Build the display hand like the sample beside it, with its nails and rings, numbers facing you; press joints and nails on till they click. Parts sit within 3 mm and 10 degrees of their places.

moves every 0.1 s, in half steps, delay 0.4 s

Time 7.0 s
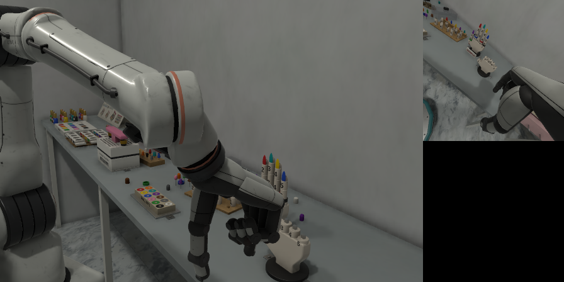C515 R508581387499600499578501562051t521515677i521615678m509562605r486557594l470556585e407496421

R512496570501528496500t500510500i500488500
R510496566501526496500t500510500i500487500
R510496566501528496500t500511500i501489500
R507496566500528497500t500511500i501494500
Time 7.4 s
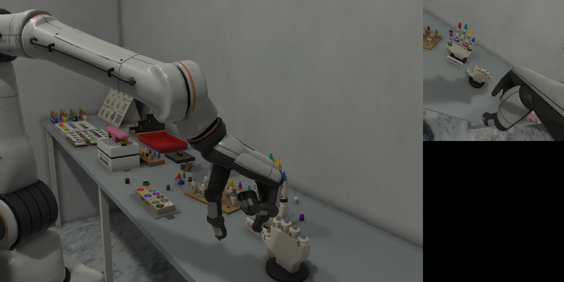C515 R514579409500600499593500536032t521527677i522601678m509561605r486557594l470556585e393496430

R505496565500526497500t500511500i500497500
R507496566501526498500t500507498i501490497m500500499r500500499l500500499
R507496566501526498500t499500500i500499500m500501500r499500500
R505496565501526498500t500501500i500499500
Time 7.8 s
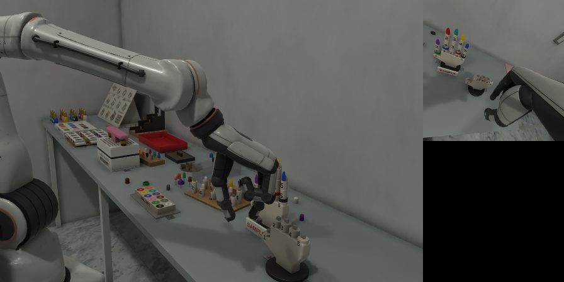C515 R516579424501600499599499515012t521540677i522586678m509561605r486557594l470556585e384497430

R504498566501528498500t501516496i502487496m500500498r500501498l501500498
R505498565501528498500t500502500i499502500m500500501r500501500l501500500
R505498572500530500500m500500501r500500501
R505496592500538500500
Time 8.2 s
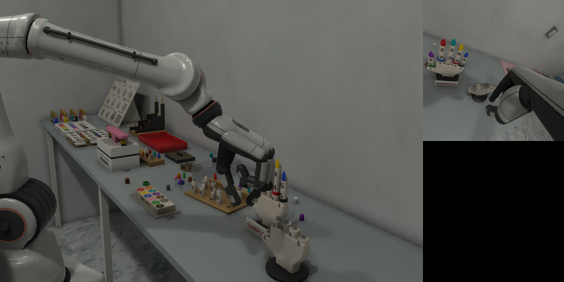C515 R518578438502600498600498495003t521547676i523581678m509562605r486557593l469556584e382498426

R503498611500546500500
R501498622501550498500
R499498628500550500500
R498498630500546500500
